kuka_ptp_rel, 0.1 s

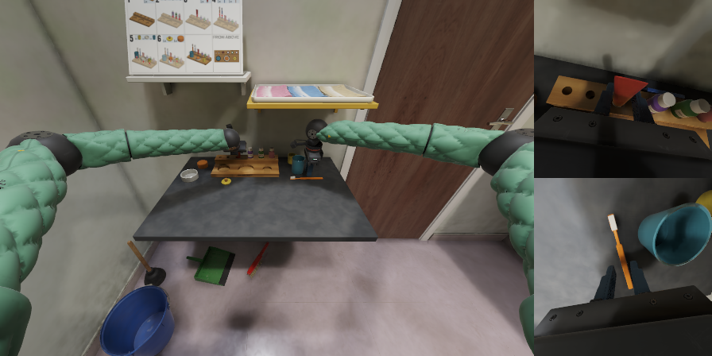R joints 97 41 -101 94 -91 79 -37, 864 -197 51, 10 1 -99, 99 0 10, 26. L joints 94 36 -103 91 44 -56 -106, 1014 156 81, 77 0 -64, -1 -100 -1, 31. Torso joints 534. Base. Head 0 34. Camera 153 0 511, 82 0 -57, 0 -100 0

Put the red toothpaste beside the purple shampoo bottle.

L: PTP_REL {A1 -0.18, A2 -0.02, A3 -0.03, A4 -0.01, A5 -0.23, A6 0.06, A7 0.16}
L: GRIP(19.9)
